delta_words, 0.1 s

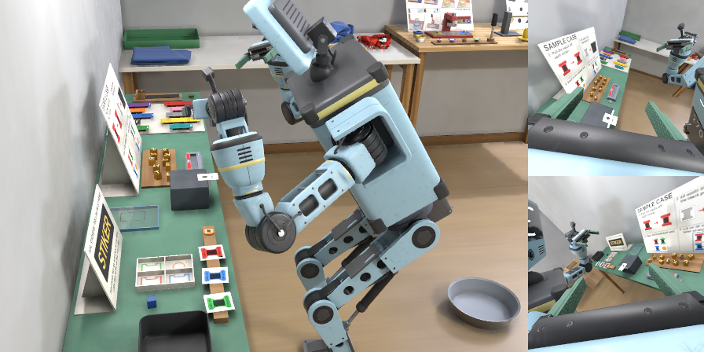R -27 551 1902, -45 22 -87, -79 36 50, 110. L -137 548 1444, -29 38 88, 95 1 31, 110. Base. Camera 1672, 1 46 89, 100 -2 0

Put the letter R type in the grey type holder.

R right 0 L right 0 B510476508
